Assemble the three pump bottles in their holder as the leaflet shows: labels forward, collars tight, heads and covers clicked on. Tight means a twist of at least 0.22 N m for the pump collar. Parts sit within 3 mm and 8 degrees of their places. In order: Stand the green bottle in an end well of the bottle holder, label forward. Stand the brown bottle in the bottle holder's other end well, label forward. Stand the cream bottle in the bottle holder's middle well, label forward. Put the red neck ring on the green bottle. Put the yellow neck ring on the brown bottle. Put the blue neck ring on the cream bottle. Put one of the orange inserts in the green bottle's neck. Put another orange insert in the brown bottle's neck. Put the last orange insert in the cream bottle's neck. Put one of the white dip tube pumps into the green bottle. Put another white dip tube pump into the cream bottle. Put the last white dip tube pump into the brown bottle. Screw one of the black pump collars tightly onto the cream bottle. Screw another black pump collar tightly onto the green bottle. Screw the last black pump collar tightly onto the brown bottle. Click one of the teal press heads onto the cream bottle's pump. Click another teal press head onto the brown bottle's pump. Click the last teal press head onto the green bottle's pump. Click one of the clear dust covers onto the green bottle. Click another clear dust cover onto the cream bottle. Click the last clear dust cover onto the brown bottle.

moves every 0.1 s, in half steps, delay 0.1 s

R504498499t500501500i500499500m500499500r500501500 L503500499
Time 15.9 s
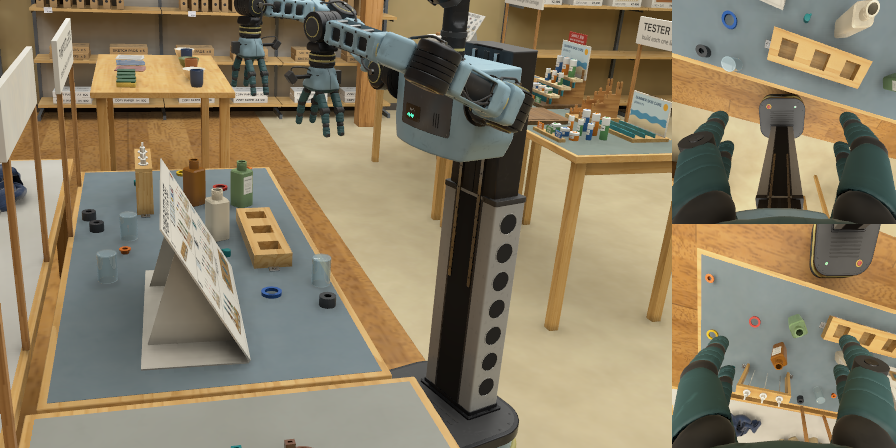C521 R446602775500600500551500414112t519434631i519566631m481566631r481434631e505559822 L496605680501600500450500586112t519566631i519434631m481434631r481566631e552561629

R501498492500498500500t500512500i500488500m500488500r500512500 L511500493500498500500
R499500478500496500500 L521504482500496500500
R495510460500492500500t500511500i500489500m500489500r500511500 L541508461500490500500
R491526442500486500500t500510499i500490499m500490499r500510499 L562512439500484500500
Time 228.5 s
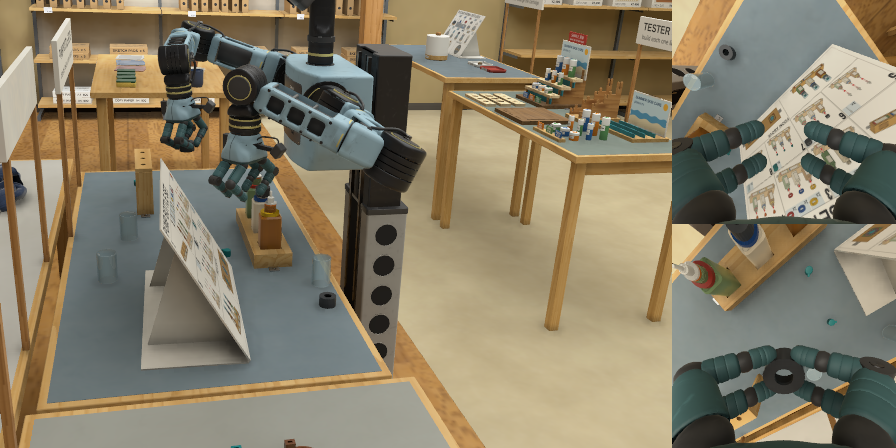C521 R420628691512599502470506405011t519486608i519513608m481514609r481486608e409573765 L463623593500600500443500418033t519525609i519475609m481476609r481525609e533597585

R546500466496472496500
R525500483498486498500
hold
R504498502498498500500
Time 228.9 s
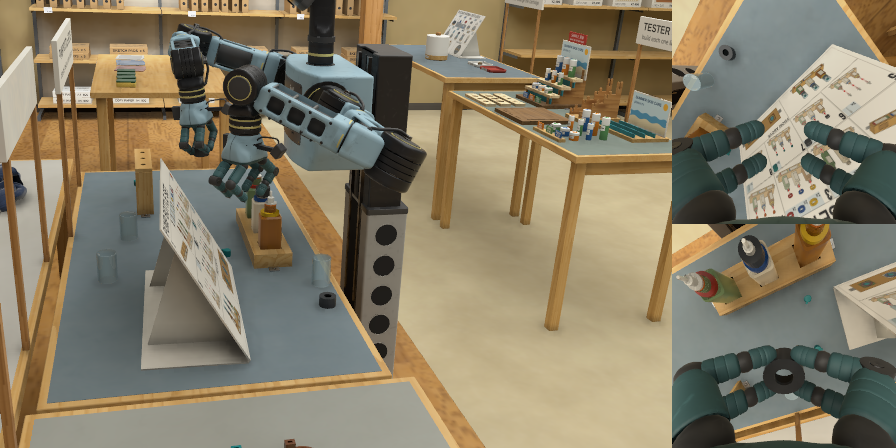C521 R428628685514599502486504401011t519486608i519513608m481514609r481486608e409574759 L463623593500600500443500418033t519525609i519475609m481476609r481525609e533597585

hold
R502498502
hold
B497498500
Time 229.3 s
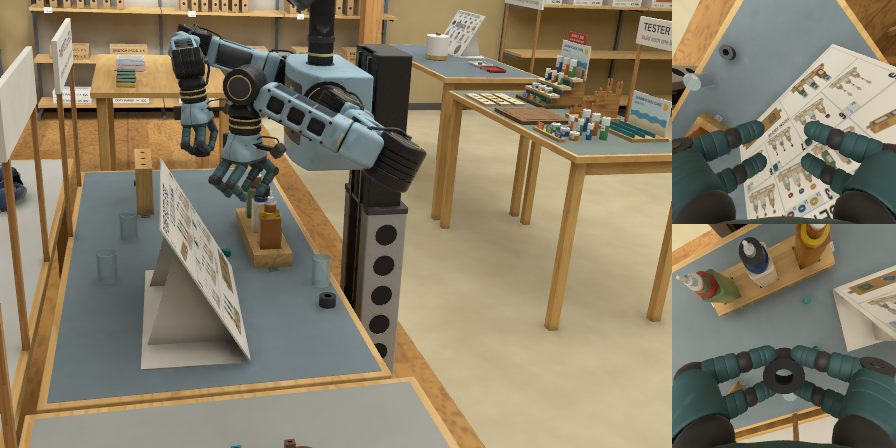C521 R428628685514599502487504401011t519486608i519513608m481514609r481486608e409574759 L463623593500600500443500418033t519525609i519475609m481476609r481525609e533597585

B488492500
B476484500
B465477500
B457471500
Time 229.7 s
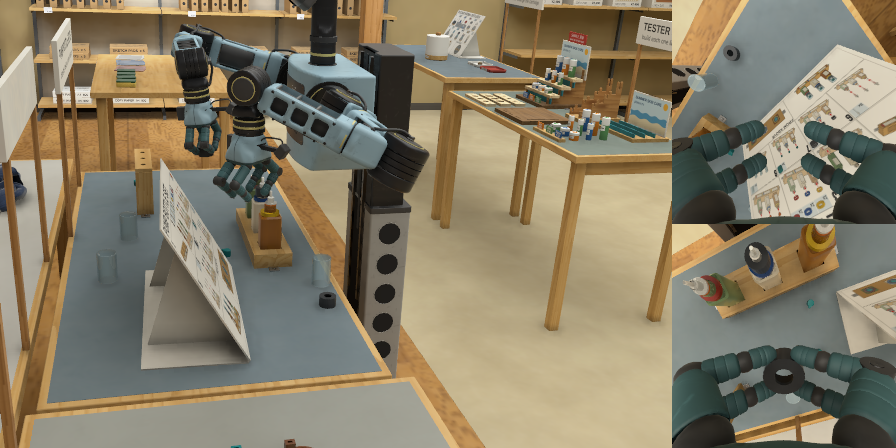C521 R433629690514599502487504401011t519486608i519513608m481514609r481486608e417574768 L467623598500600501444501417033t519525609i519475609m481476609r481525609e540598594

B452468500
B452468500
B456471500
B463475500
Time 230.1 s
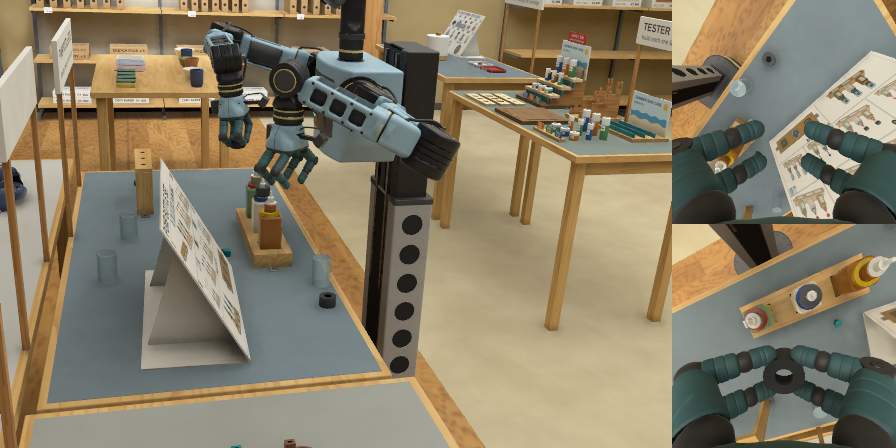C521 R450628710513599502487503401011t519486608i519513608m481514609r481486608e433574786 L485622618500600500443500418033t519525609i519475609m481476609r481525609e556597612

B473482500
B485490500
hold
hold
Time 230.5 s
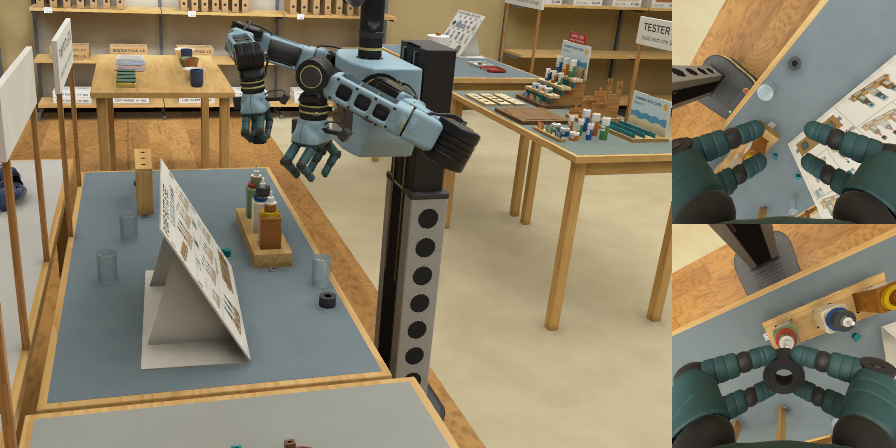C521 R459628719513599501487503401011t519486608i519513608m481514609r481486608e439574793 L494622627500600500443500418033t519525609i519475609m481476609r481525609e563597619

hold
hold
Rt500504498i500493497m500488490
hold
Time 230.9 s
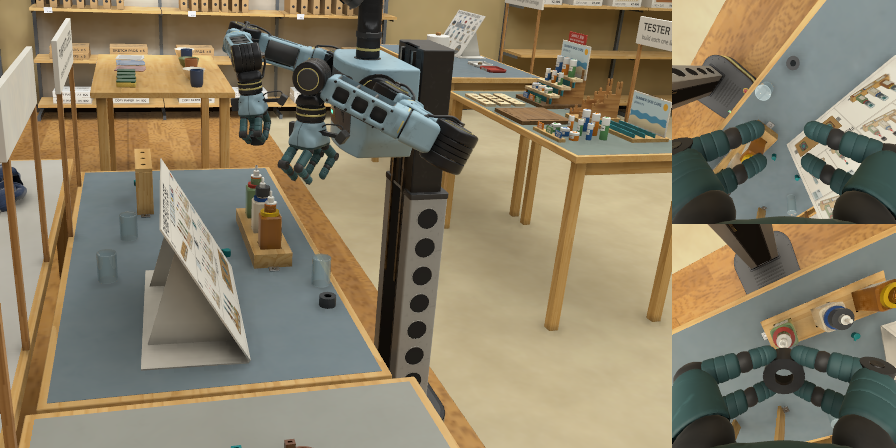C521 R457628718514599502487504401011t519486608i519513608m481514609r481486608e439574793 L492623626500600501443501418033t519525609i519475609m481476609r481525609e563598619

hold
hold
R494510502
R490522505
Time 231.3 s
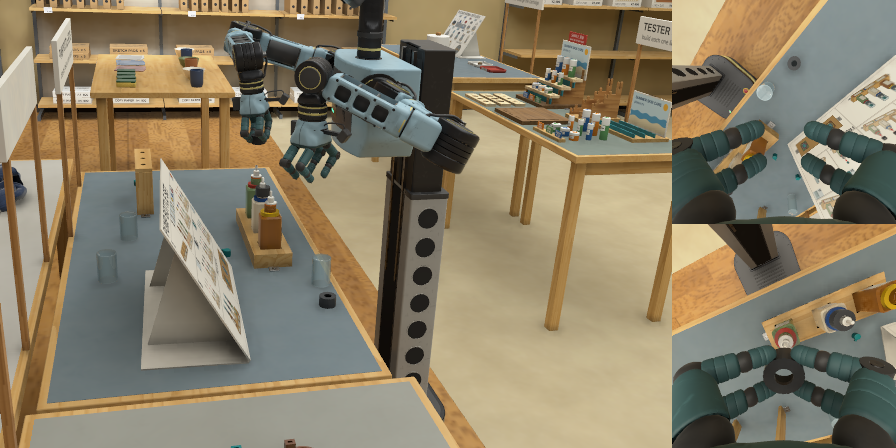C521 R458628718514599502487504401012t519486608i519514608m481514609r481486608e439574793 L492623626500600500443500418033t519525609i519475609m481476609r481525609e563597619

R492536506
R496546506
R500542502
R500530502
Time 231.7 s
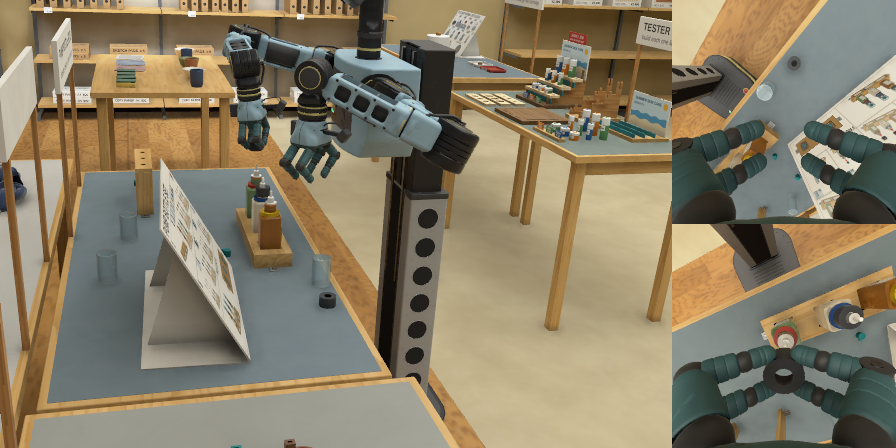C521 R456635718514599502487504401012t519486608i519514608m481514609r481486608e438578793 L493623626500600500443500418033t519525609i519475609m481476609r481525609e563597619

R502516502
hold
hold
hold
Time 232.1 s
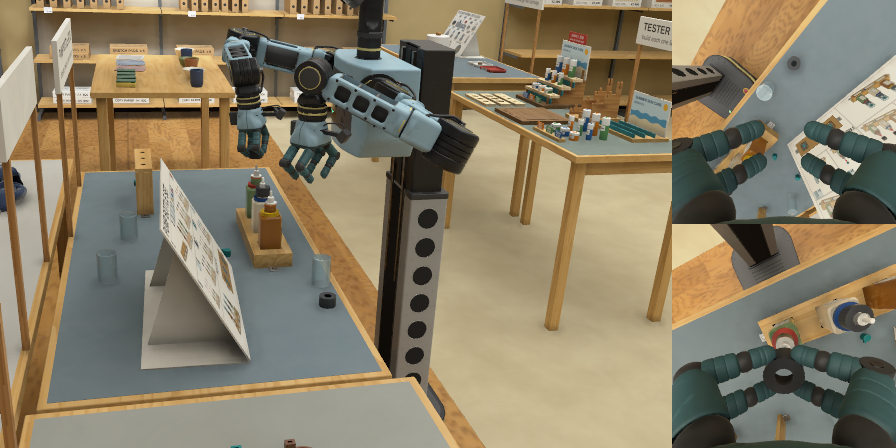C521 R456638718514599502487504401012t519486608i519514608m481514609r481486608e438579793 L493623626500600500443500418033t519525609i519475609m481476609r481525609e563598619

hold
R502498502500502500500
hold
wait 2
R502510504
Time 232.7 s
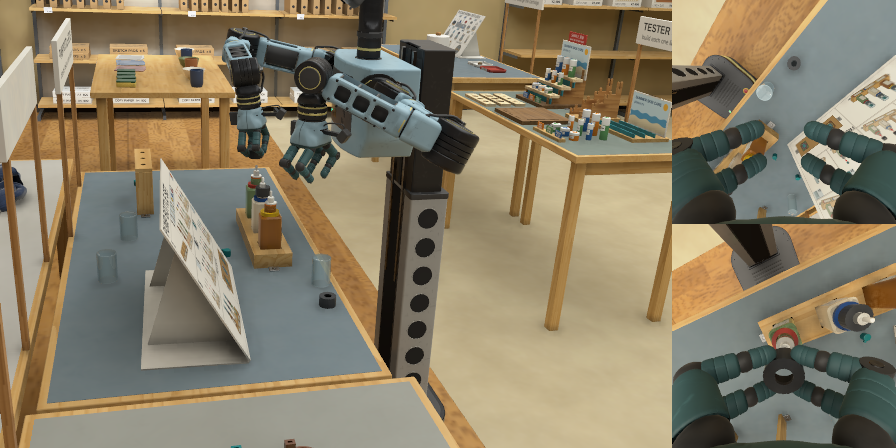C521 R456638718514599502486504401012t519486608i519514608m481514609r481486608e438578793 L493623626500600500443500418033t519525609i519475609m481476609r481525609e563597619

R504524504498500502500
R506544504
R506558502498500504500
R504556502
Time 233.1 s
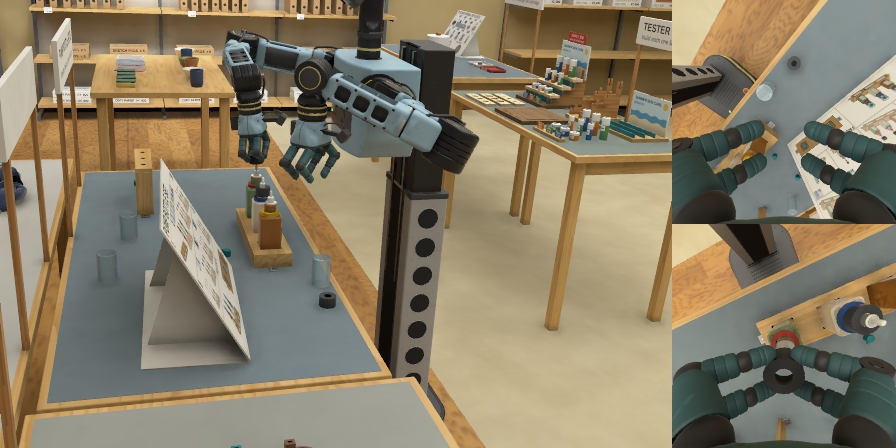C521 R457644719513599501486503401012t519486608i519514608m481514609r481486608e438581793 L493623626500600500443500418033t519525609i519475609m481476609r481525609e563597619

R504542502
R502528504
R502518502
R502514502
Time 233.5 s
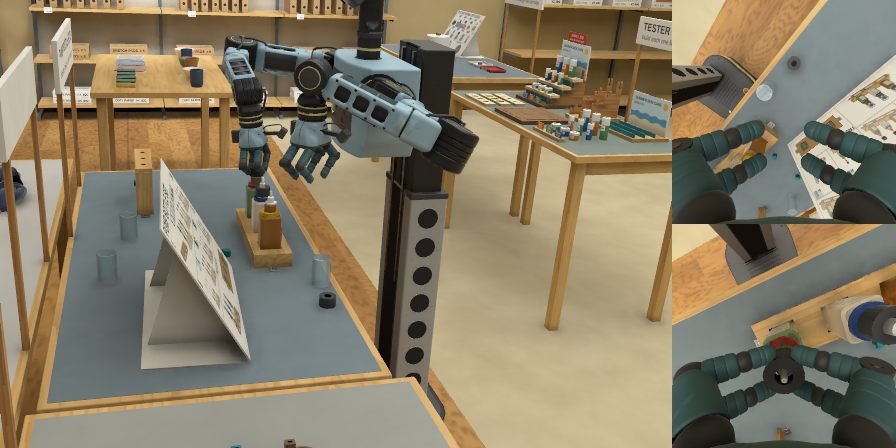C521 R457650718512599501486503401012t519486608i519514608m481514609r481486608e437584793 L493623626500600500443500418033t519525609i519475609m481476609r481525609e563597619

R502512502
hold
hold
hold
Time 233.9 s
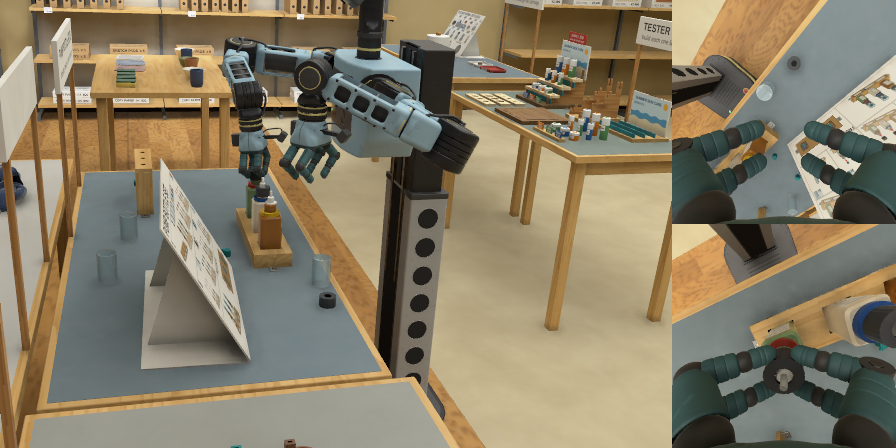C521 R457652718512599501486502401012t519486608i519514608m481514609r481486608e437585793 L493623626500600500443500418033t519525609i519475609m481476609r481525609e563598619

hold
R502502502
R502506502500508500500e500498500
R502506502500548500500e500494508
R500504502500594500500
R500502502500626500500
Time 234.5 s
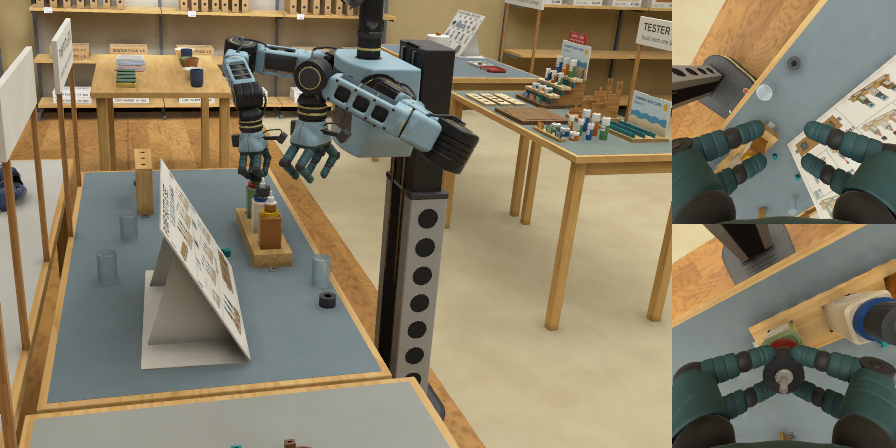C521 R457653718512599499471502404012t519485608i519514608m481514608r481486608e437584794 L493623626500600500443500418033t519525609i519475609m481476609r481525609e563597619

R500502502500638500500e503482518
R500502502498642498500
R500502502498644498500
R500502502498644500500
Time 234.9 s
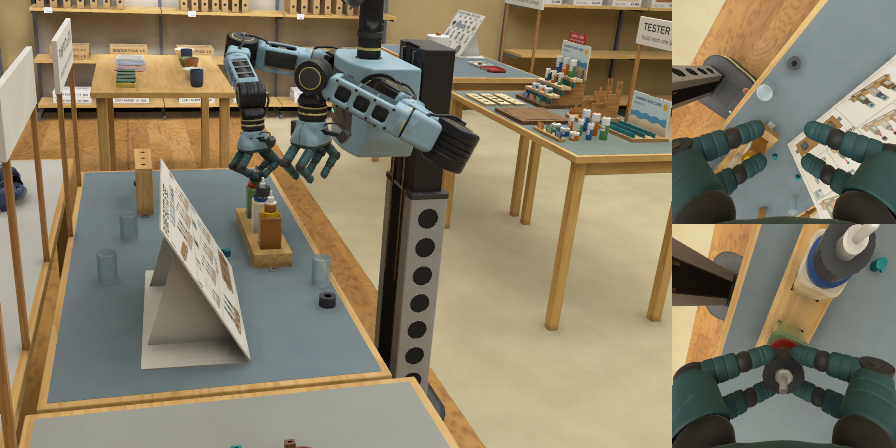C521 R456653718507599491410502456012t519485608i519513608m481514608r481486608e438581797 L493623626500600500443500418033t519525609i519475609m481476609r481525609e562598619

R500502502500644500500
R500502502498644500500
R500502502498644500500e505478480
R500502502498644500500
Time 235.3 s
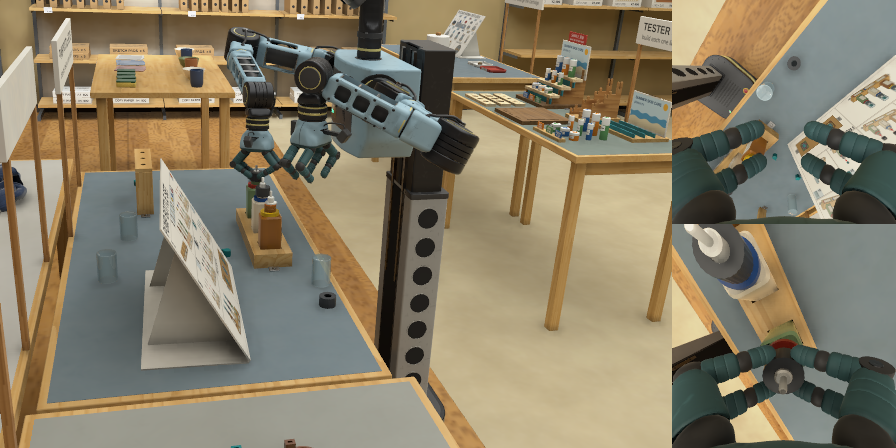C521 R456653718498599488408502539012t519485608i519513608m481514608r481486608e438578795 L493623626500600500443500418033t519525609i519475609m481476609r481525609e562598619

R500502502500644500500
R500502504500644500500
R500502504500644502500
R500502504500644502500e506488466
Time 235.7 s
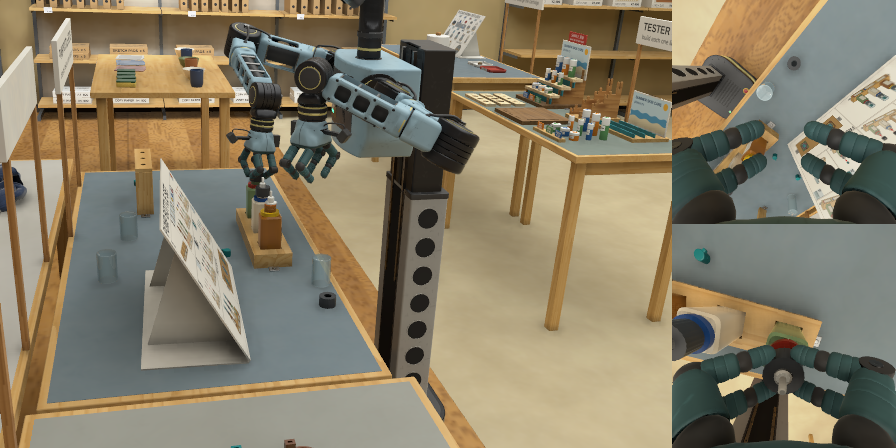C521 R456653718490599494470503595012t519485608i519513608m481514608r481486608e439575790 L493623626500600500443500418033t519525609i519475609m481476609r481525609e562597619

R500502504500642502500
R500502502500642502500
R500502504500644502500
R502502504500644500500i500492495r500510493
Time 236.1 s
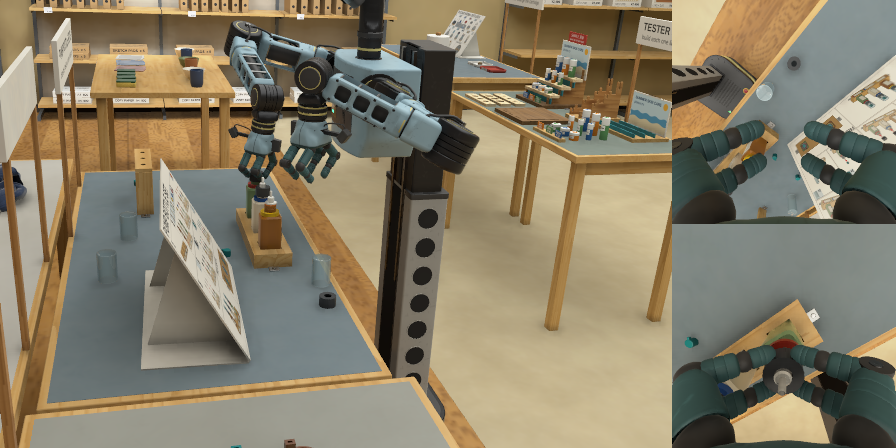C521 R456653719489599504552503585012t519485608i519513608m481514608r481486608e440574785 L493623626500600500443500418033t519525609i519475609m481476609r481525609e562597619

R502502504500644500500e505496480
R502502502500644500500
R502502504500644500500
R502502504500644500500
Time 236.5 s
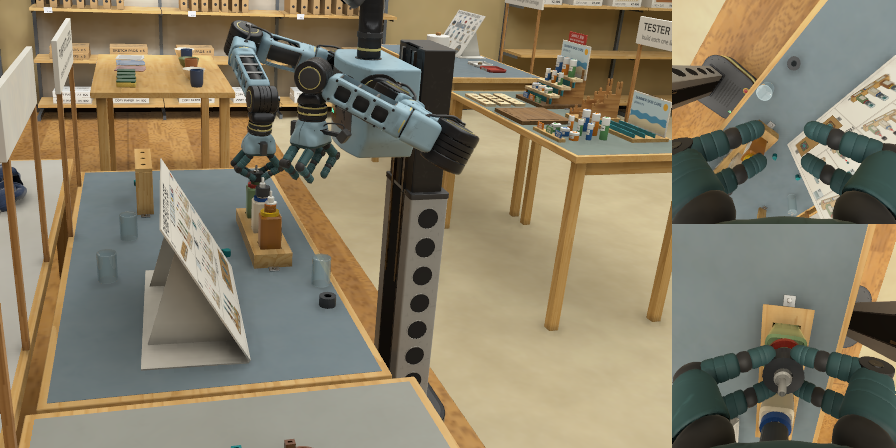C521 R456653719496599511599503515012t519485608i519513608m481514608r481486608e441573783 L493623626500600500443500418033t519525609i519475609m481476609r481525609e562598618

R502502504502642500500
R502502502502642500500
R502502502500636500500t500504498i500494496m500491493r500508495
R502502502500596500500t500501499i500498499m500497498r500503498
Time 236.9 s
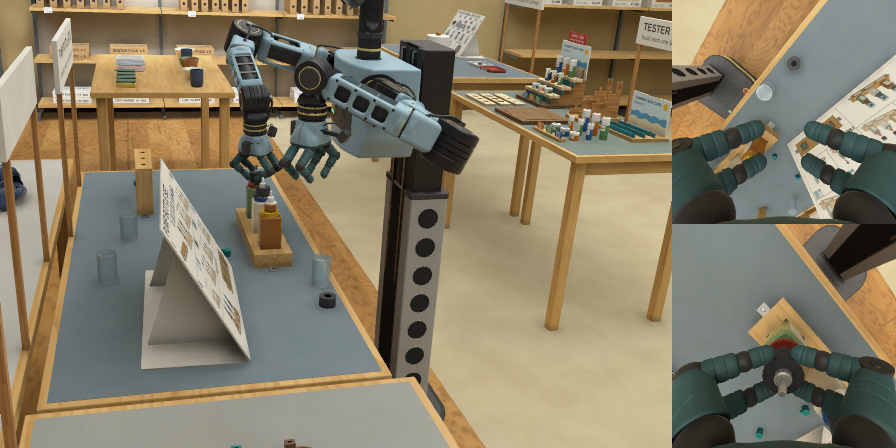C521 R456653719505599510577503436012t519485608i519513608m481514608r481486608e441572784 L493623626500600500443500418033t519525609i519475609m481476609r481525609e562598619

R502502504500550498500t500499500i500501500m500501500r500499500
Rt500497500i500503500m500503500r500497500
Rt500497500i500504500m500504500r500496500
Rt500497500i500503500
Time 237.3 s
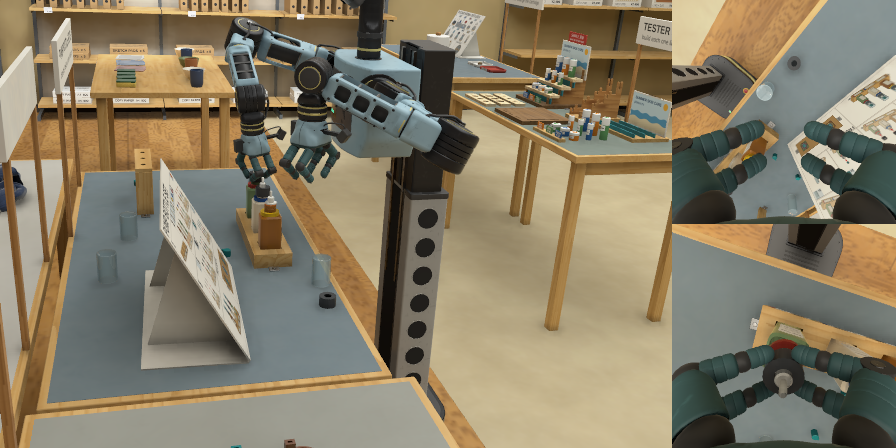C521 R457653719508599508552503415016t519483608i519515608m481516608r481484608e441572785 L493623626500600500443500418033t519525609i519475609m481476609r481525609e562598619

hold
hold
R502500502498492500500
R502498502494452500500i500502500
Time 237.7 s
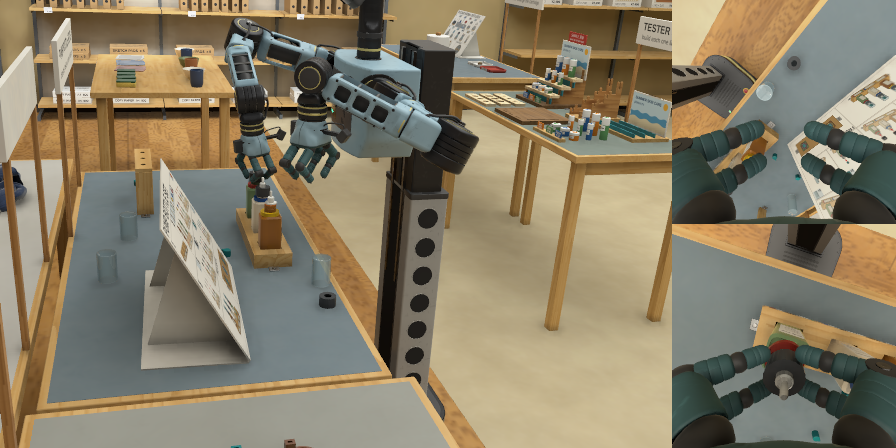C521 R457654719509599508553502415021t519481608i519518608m481519608r481482608e441572785 L493623626500600500443500418033t519525609i519475609m481476609r481525609e562598619

R500498502488406499500m500500501r500499501e498504506
R500498502484374501500t500500501i500502501m500501501
R500498502484360501500
R500498502486356503500
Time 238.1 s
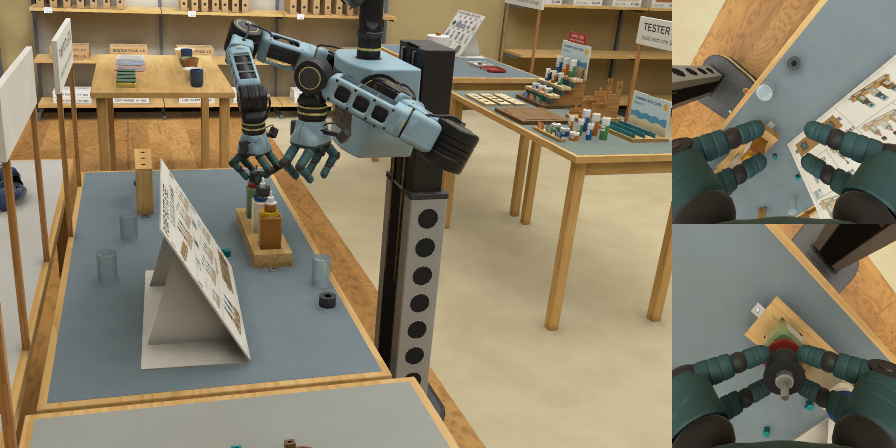C521 R456653719504600504593497465023t519481609i519519609m481519609r481481609e440573787 L493623626500600500443500418033t519525609i519475609m481476609r481525609e563598619

R502498502488354503500
R500498500490356503500
R502500502494356504500
R502500502496356502500
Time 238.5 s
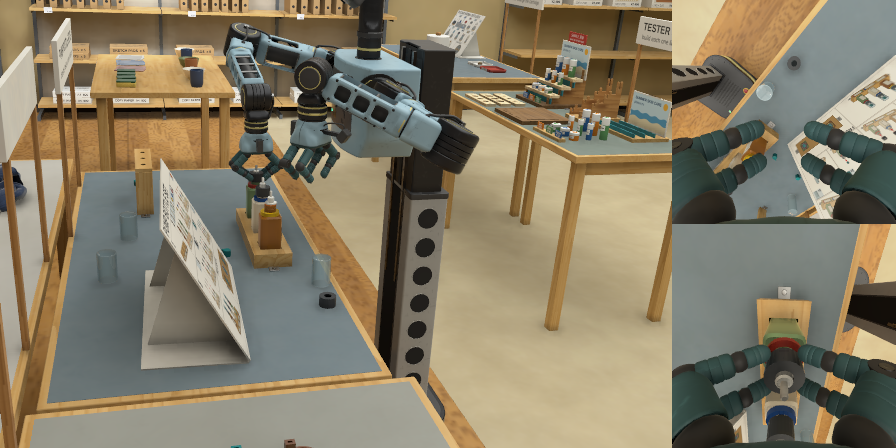C521 R456653719501600500587499549023t519481609i519520609m481519609r481481609e439576790 L493623626500600500443500418033t519525609i519475609m481476609r481525609e563598619

R502498502498354502500
R502500502500354502500e498508500
R502500502500356502500
R502500502500356500500
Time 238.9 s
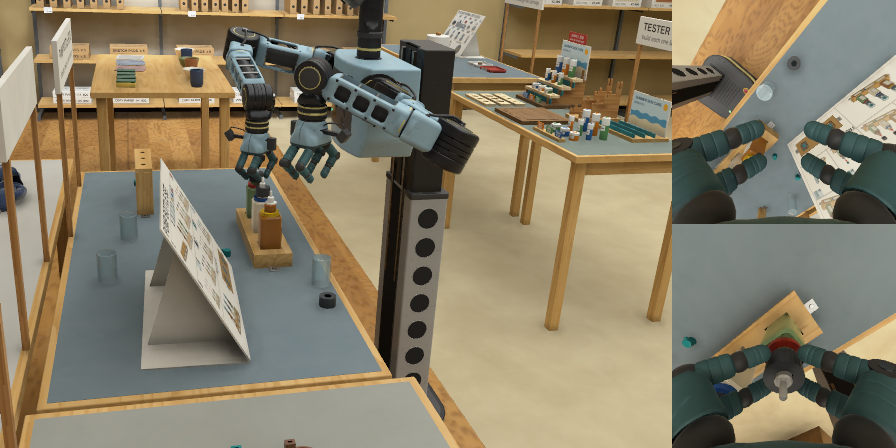C521 R456653718500600500518500598023t519481609i519520609m481519609r481481609e438578790 L493623626500600500443500418033t519525609i519475609m481476609r481525609e563597619

R502498502500356500500
R500498502500356500500
R500500504500354500500
R500500502500354500500e498508504
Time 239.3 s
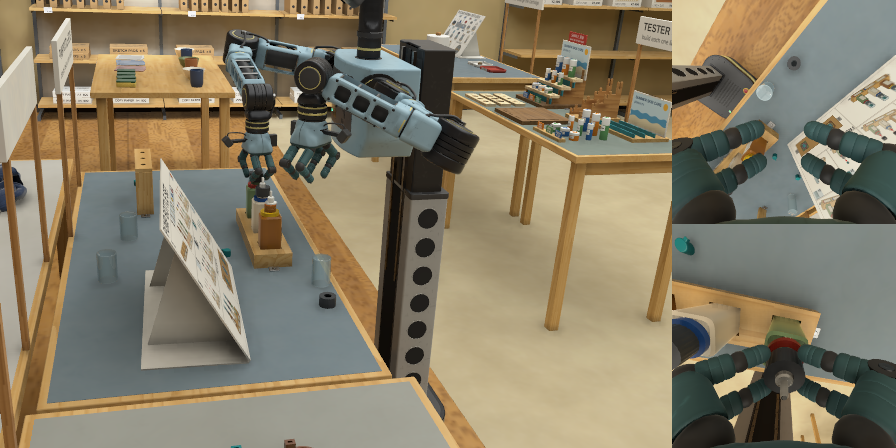C521 R456653719500600500437500577023t519481609i519520609m481519609r481481609e438581791 L493623626500600500443500418033t519525609i519475609m481476609r481525609e563597619

R502500502500354500500
R502498502500356500500
R502498502500356500500
R502500502500356500500
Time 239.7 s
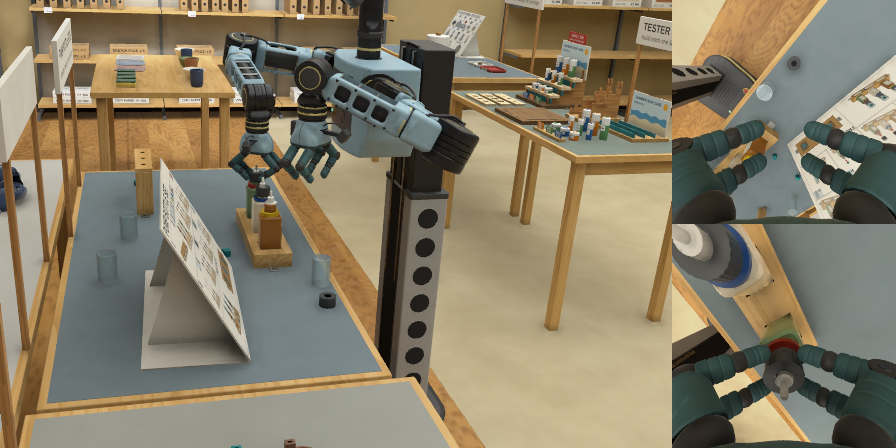C521 R456653718500600500400500501023t519481609i519520609m481519609r481481609e438582791 L493623626500600500443500418033t519525609i519475609m481476609r481525609e563597619

R502500502500354500500e500502500
R502500502500354500500
R502498502500356500500
R502498502500356500500
